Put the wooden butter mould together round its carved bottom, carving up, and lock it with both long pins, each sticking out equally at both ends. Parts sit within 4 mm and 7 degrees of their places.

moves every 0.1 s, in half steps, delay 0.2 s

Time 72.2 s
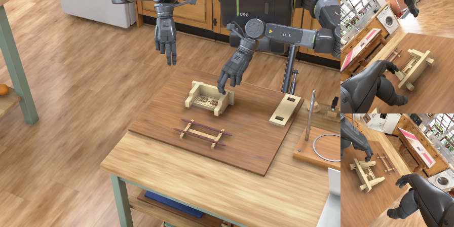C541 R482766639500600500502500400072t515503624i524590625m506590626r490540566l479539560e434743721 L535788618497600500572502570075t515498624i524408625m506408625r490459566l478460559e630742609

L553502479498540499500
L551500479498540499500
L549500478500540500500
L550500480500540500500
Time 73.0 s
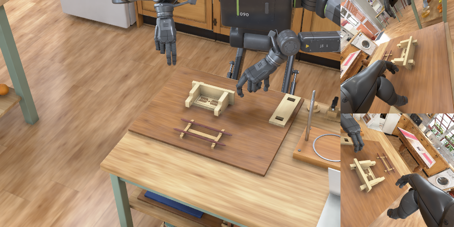C541 R482766639500600500502500400072t515503624i524590625m506590626r490540566l479539560e434742721 L556789609498600501598502518076t515499624i524408625m506408625r490459566l478460559e658744617

L550500480498542499500e523504512
L550500480500542500500e518504510
L550500480498540499500
L551500479498540499500
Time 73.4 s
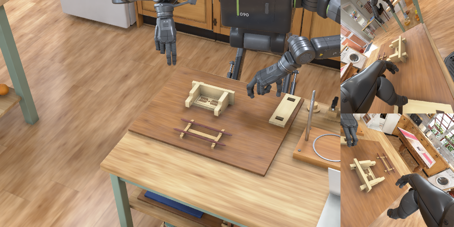C541 R483766639500600500502500400072t515503624i524590625m506590625r490540566l479539560e434743721 L566790604499600500599501490076t515499624i524408625m506408625r490459566l478460559e664745621

L548502480498540499500
L548504480500542500500
L545508483500538500500
L532522488498526499500
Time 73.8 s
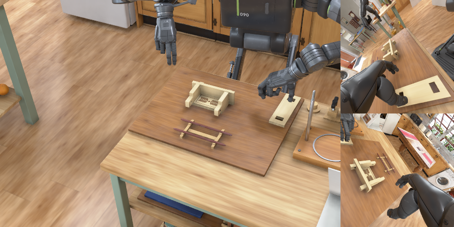C541 R483766639500600500502500400072t515503624i524590625m506590626r490540566l479539560e434743721 L576790600500600500593500463076t515499624i524408625m506408625r490459566l478460559e666747622

L515534496
R501498503 L504526500
hold
L499500502500500500500
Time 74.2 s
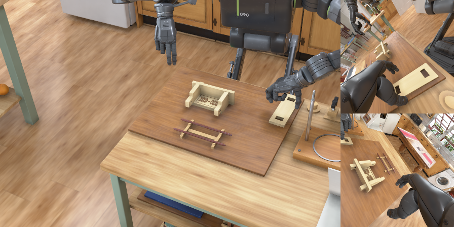C541 R483766639500600500502500400072t515503624i524590625m506590626r490540566l479539560e434743721 L581794598499600500586500450076t515499624i524408625m506408625r490459566l478460559e666749622

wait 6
L499498502
hold
hold
hold
L502508501
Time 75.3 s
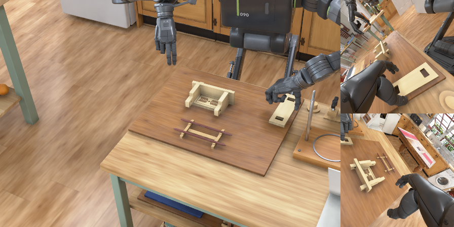C541 R483766639500600500502500400072t515503624i524590625m506590626r490540566l479539560e434743721 L581796598500600500586500450076t515499624i524408625m506408625r490459566l478460559e666750622

L502520501t500497500i500504500m500503500e496502498
L501534503501502498500t500496500i500503500m500502500e496506498
L499538502t500485501i500508501m500507500r500500498l501500499
L499536502t500499500i500501500m500501500r500501500l500501500
L502526501t500490500i500506500m500506500r500500499l500500499
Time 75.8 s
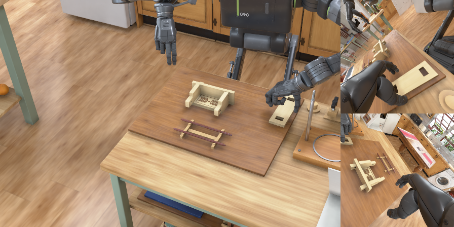C541 R483766639500600500502500400072t515503624i524590625m506590625r490540566l479539560e434743721 L581800598500600500586500449072t515497624i523410625m506409625r490459566l478460559e665751622

L504514502t500505499i500498499m500499500r500500501l500500501
Li500498500
Li500497500m500498500
Lt500497500i500504500m500503500
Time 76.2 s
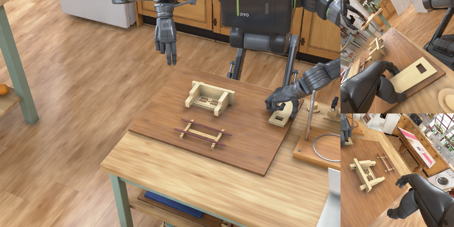C541 R483766639500600500502500400072t515503624i524590625m506590625r490540566l479539560e434743721 L581806598501600500586500449059t515489625i523415625m506414625r490460566l478461559e665753622

Lt500494500m500505500
Lt500494500i500505500m500505500
Lt500496500i500504500m500505500
Lt500496500i500502500m500502500
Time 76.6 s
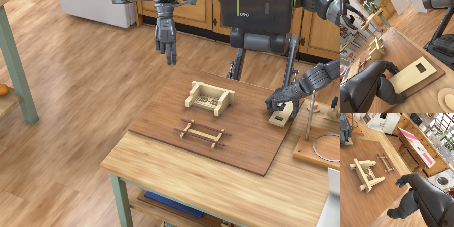C541 R483766639500600500502500400072t515503624i524590625m506590626r490540566l479539560e434743721 L581806598501600500586500449063t515492624i523415625m506414625r490460566l479461560e665753622

Lt501486499i500507500m500506499r500500498l500500498
Lt501475496i499511499m500510498r500500497
Lt502475496i499512499m500511498l501500497
Lt501477496i499513499m499512498r500500497
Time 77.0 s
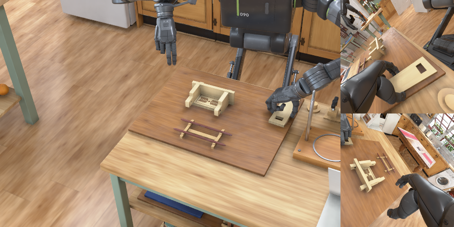C541 R483766639500600500502500400072t515503624i524590625m506590625r490540566l479539560e434743721 L581806598501600500586500449054t515487624i524418625m506418625r490460565l478461559e665753622

Lt501481497i499511499m499510498r500500497l501499498
Lt501484498i499509499m500508499r500500497l501500498
Lt501487498i500508499m500506499r500500497l500500498
Lt501489499i500507499m500505499r500500497l500500498
Lt501490499i500506500l500500498
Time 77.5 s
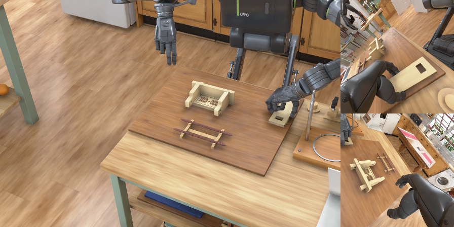C541 R483766639500600500502500400072t515503624i524590625m506590626r490540566l479539560e434743721 L581806598501600500586500449053t515486624i523419625m506418625r490460561l479460555e665753622

L499494502t501491499i499505500m500504499r500499497l500499498
L499486502l500499498
L500474500
L502462501t501489499i500506499m500505499r499499499l500499499
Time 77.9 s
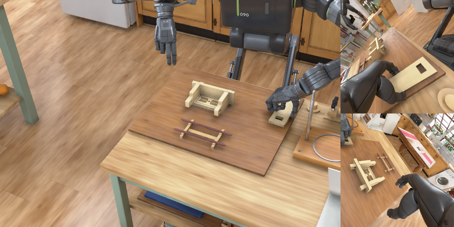C541 R483766639500600500502500400072t515503624i524590625m506590626r490540566l479539560e434743721 L581806598501600500586499449054t515487624i524418625m506418625r490460558l479460553e665753622

L502458501t501488499i500507499
L501464503r499498499
L501476503
hold
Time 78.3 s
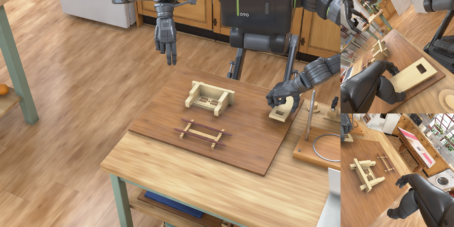C541 R483766639500600500502500400072t515503624i524590625m506590625r490540566l479539560e434743721 L581799598500600500586500449054t515487624i524419625m507418625r490458556l478458551e665751622

Li499506500
hold
hold
hold
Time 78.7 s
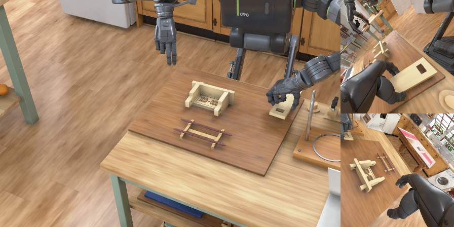C541 R483766639500600500502500400072t515503624i524590625m506590626r490540566l479539560e434743721 L581797598501600500586499449054t515487624i524419625m507418625r490457556l478458551e665750622

R504494495502504496500t500506500i500494500m500495500 L488488501499496506500
R506488487503510493500t500511500i500488500m500489500 L476478500497492512500
R510480476505520485500t500512500i500488500m500488500e505490465 L458462501493488521500e504492502
R514474467506528481500t500511500i500488500m500488500 L443452501491484526500
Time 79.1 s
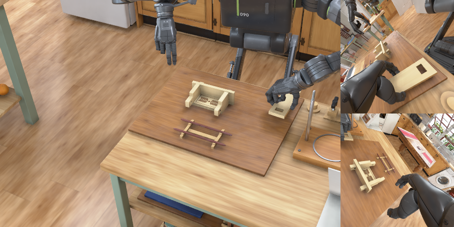C541 R483766638501600501500501400066t515506624i524587625m506588626r490540566l479539560e434743721 L579796598498600500587502450054t515487624i523419625m507418625r490457556l478458551e665750622

R516472463508532477500t500510500i500489500m500488500 L434446502489480530500
R516472463508532477500t500509500i500495500m500494500 L431446503490478533500
R516472463508532477500t500502500i500496500m500496500 L431446503489480535500
R516470463508532477500t500503500 L431444503487480534500
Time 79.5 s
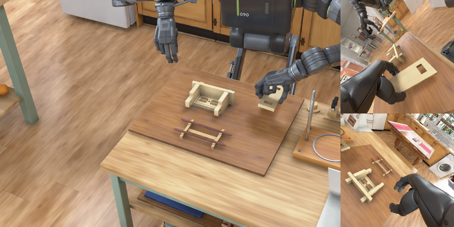C541 R486761632515599504482507402037t515520624i524572625m506572626r490540566l479539560e435741712 L567787597481598492591514460054t515487624i523419625m507418625r490457556l478458551e666749622

R516470463509532475500t500504499i500497500m500496499 L431446503487480534500e492496494
R516472463508534477500t500502500i500499500m500499500 L431444503489478535500e488492493
R516472463508534477500 L431446503490478533500e482492490
R518472464508532477500 L431446503488480532500e475492487
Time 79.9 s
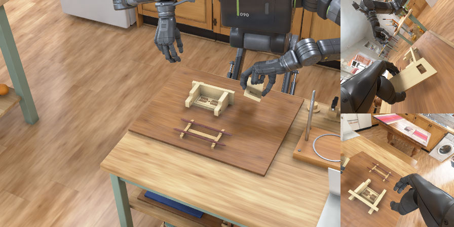C541 R490756624533594505463517409029t515525624i524569625m506569625r490540566l479539560e438739702 L552776597461590481590533471054t515487624i523419625m507418625r490457556l478458551e665749621

R517472466508532477500 L431448503488480532500e472490483
R514474467508532477500 L431448503488482532500e467504481
R515474465508532477500 L430450506490482533500e452544481
R517472466508532477500 L428446505489480535500e436584483
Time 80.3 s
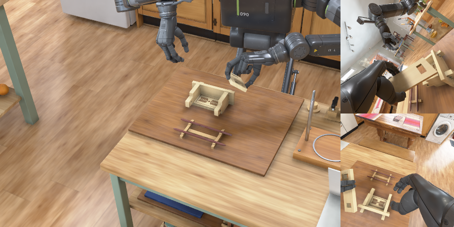C541 R493750616548588501447530421030t515524624i524569625m506569626r490540566l479539560e441736694 L537765596446578468584550481054t515487624i523419625m507418625r490457556l478458551e661747619

R517472466508532477500 L429448502489478535500e422604490
R516474468505530478500 L435450500488480532500
R514478473505524483500 L445456500491482526500
R512484483504518486500 L463470499492486518500
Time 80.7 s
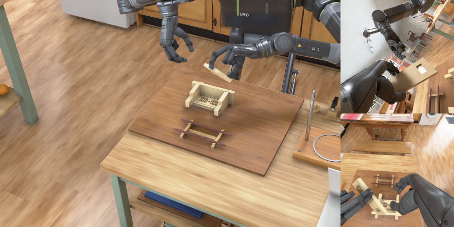C541 R497745609561579494437543436030t515524624i524569625m506569626r490540566l479539560e445734687 L522755597436562455573567487054t515487624i523419625m507418625r490457556l478458551e649760616

R508490492 L482482501495492511500
R505494498501504498500
hold
L502498501
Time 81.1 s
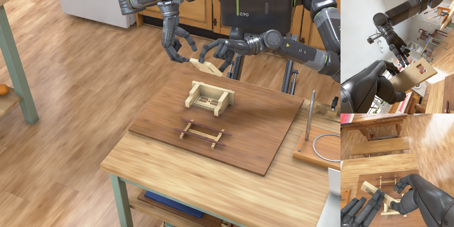C541 R499743605566574489434550444030t515524624i524569625m506569626r490540566l479539560e447733684 L515749596433553448566574489054t515487624i523419625m507418625r490457556l478458551e636772616

hold
hold
hold
hold
R511508500
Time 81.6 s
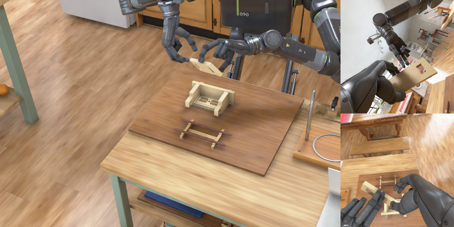C541 R499742605566574489434550444030t515524624i524569625m506569626r490540566l479539560e447733683 L515749596433553448566574489054t515487624i523419625m507418625r490457556l478458551e636772616

R522520499500498500500t500503500i500497500m500497500
R530528496t500504499i500498499m500498499
R532528497t501512497i499494499m500494498r500501498l500501498
R528524497t500502500i500499500m500499500r499500500l500501500
R522520499t501508498i500496499m500496499r500500499l500500499
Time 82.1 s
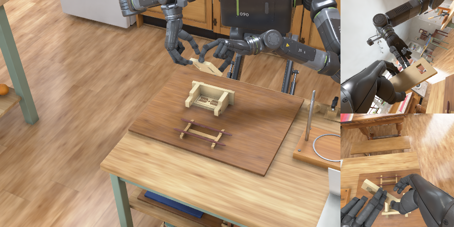C541 R502746605566575489434550444026t515526624i524567625m506567625r490540566l479539560e448735682 L515749596433553448566574489054t515487624i523419625m507418625r490457556l478458551e636772616

R513512501t499495502i501502501m500501501r500500501l500500501
Rr500500501
Ri500502501l500500501
Rt500502500i500498500m500498500
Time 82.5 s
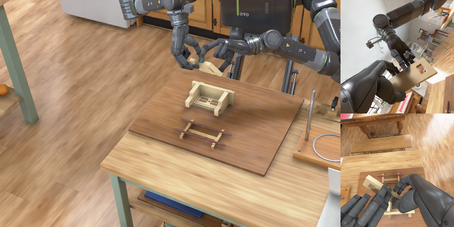C541 R506750604566575489434550444016t516533623i523563624m506564624r490540565l479539559e448737681 L515749596433553448566574489054t515487624i523419625m507418625r490457556l478458551e636772616

Rt500506500i500494500m500495500
Rt500507500
Rt500505500i500494500m500495500
Rt500503499i499498499m500498499
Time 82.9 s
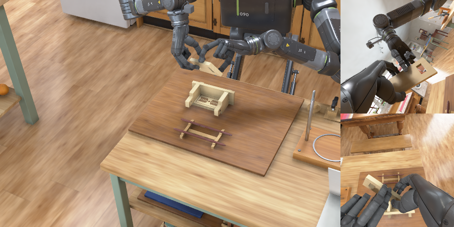C541 R506751604566574489434550444018t515531625i524563626m506563625r490540566l479539560e448737681 L515749596433552448566574489054t515487624i523419625m507418625r490457556l478458551e636772616

Rt501511496i499494498m500495498r500500498l500500498
Rt502519493i498491497m500492496r500500497l501500497
Rt502521492i498490497m499491496 Lt499488499i500506499m499505500
Rt502521491i498489496m499490495r500500497l501501497
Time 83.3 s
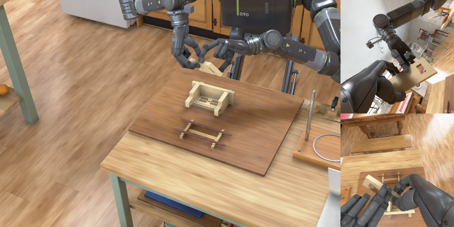C541 R506751604566574489434550444009t515535624i523559625m506559625r490540566l478539559e448737681 L515749596433552448566574489054t516487624i523419626m507418625r490457556l478458551e636772616

Rt502521492m499490496r500500497
R502498501t502519492i499490496m500491496l500500498
Rt502519493r500500497l500500498
Rt502518494i499491497m500492497l500500498
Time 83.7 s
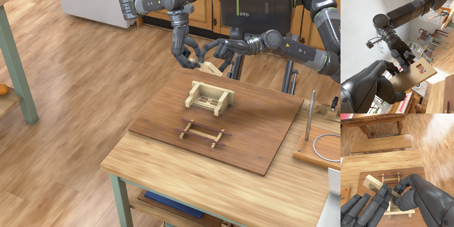C541 R506751604566574489434550444007t515537624i523558625m506559624r490540562l479540556e448737681 L515749596433553448566574489054t515487624i524418625m506418625r490457556l478458551e636772616

Rt502516494i498492497m499493497r500501497l500501498 Lt500492500i500505500m500504500
Rl500501498 Lt500497500i500502500m500501500
Rt501514495i499493498r500501498l500501498 Lt500501500i500499500m500499500
Rm500494497r500501498 Li500498500m500499500
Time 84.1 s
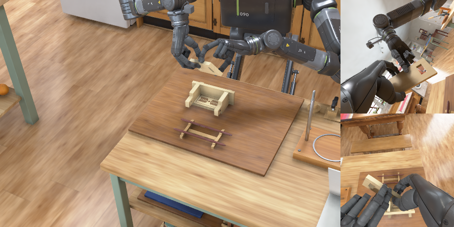C541 R506751604566574489434550444007t515536624i524558625m506558625r490540559l479540553e448737681 L515749596433553448566574489054t514487624i524419625m506418625r490457556l478458551e636772616

Rl500501499 Lt500502500i500498500m500498500
Rt501513495r499501499 Lt500502500i500497500m500497500
Rt501512496r499502499 Lt500506500i500495500m500494500r500501501l500501501
Lt500507500i500494500m500494500r500501502l500500503
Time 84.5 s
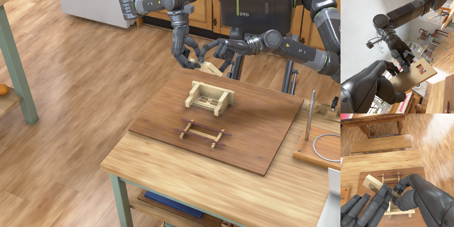C541 R506751604566574489434550444007t515536624i524558625m506559625r490542556l478541551e448737681 L515749596433553448566574489058t515489624i524417625m506417626r490457556l478458551e636772616

Rr500501500 Lr500502506l500501503
Rt501513496m500494498 Lr500501504l501502506
hold
Lr500502503l500500503
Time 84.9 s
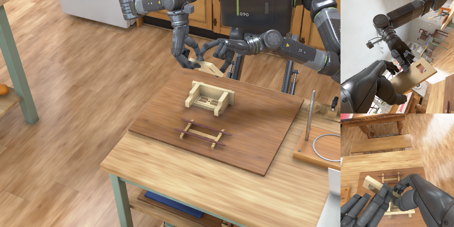C541 R506751604566574489434550444007t515536624i524558625m506559625r490543556l478542551e448737681 L515749596433552448566574489070t514496625i524411625m506410626r490459559l478459553e636772616

Lr500502503l500500502
hold
Rt501511497i498494498m499495498 Lr500500502
Ri499495498 Lr500499501l501500501
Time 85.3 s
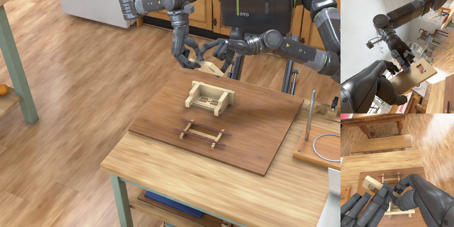C541 R506751604566574489434550444007t515536624i524558625m507559625r490543556l478542551e448737681 L515749596433552448566574489072t515497624i524410625m506410626r490460563l478460558e636772616

Rt501510497i499495498 L509492504r500499501
L521482507r500499501
Rt501509497m500496498 L539468511t500495500i500506500m500506500
L555458513503496497500t500489500i500512500m500511500
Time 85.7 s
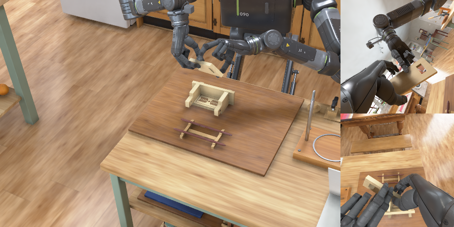C541 R506751604566574489434550444008t515536624i524558625m506559625r490543556l478542551e448737681 L516749596433553448566574489072t515497624i524410625m506410626r490460565l479461560e636772616

L558466512511492494500t500489500i500512500m500512500
Rt501511496 L546488509520486489500t500489500i500512500m500512500
Rt501512496i499494498m500495498 L531510505523482486500t500490500i500512500m500513500
L523518502527480483500t500490500i500512500m500513500
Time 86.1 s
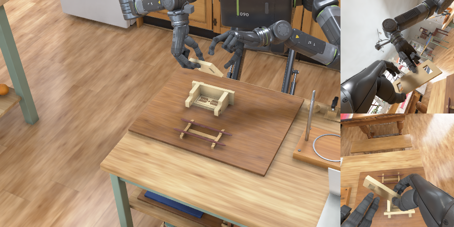C541 R506751604566574489434550444008t515536624i524558625m506559625r490543556l478542551e448737681 L525743598435555448568573493053t515488625i524420625m506420626r490460566l479461560e644767616

R500502500499498502500t501513495i499493497m500494497 L522520501527480483500t500490500i500505500m500506500
R500510500499494508500 L522520501527480483500t500494500i500502500
R499524497497488516500 L521520503526480485500t501493498i499505499m500505498r500500499l500500499
R497540497498482525500t502516494i498492497m499493497 L521520503527480483500t500499500i500502500m500502500r500500501l500501500
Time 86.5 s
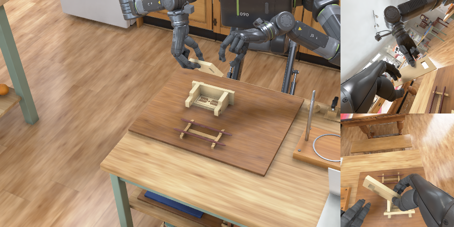C541 R506751604566575490434550443007t515536624i524558625m506559625r490543556l478542551e449737681 L531747598448570451574565515028t515476625i524434625m506434626r490460566l479461560e644764615

R496550494497480531500t502519493i498491497m499492497e506502492 L522520501525478483500t500496499i500502500m500502499r500500501l500501500
R496554494495478535500t502520493i498490497m499491497 L521522498525480483500t501488497i499505499m500505498r500499498l500500498
R497554492495478535500m500491496 L521522498526480485500t500499500i500501500m501500500r500499500l500499500
R498556495495478535500t502519493 L522522499527480483500t501495499i500503499m500503499r500500499l501499499
